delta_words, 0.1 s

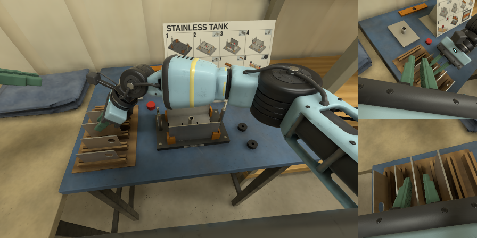R -243 379 300, -70 71 -9, -12 0 99, 24. L -346 222 310, 52 59 62, 77 0 -64, 13. Base. Head -5 50. Camera 465, 0 77 64, 100 0 0

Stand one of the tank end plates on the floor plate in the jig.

R left 3 down 6 tipaway 0 L right 0 B500500500
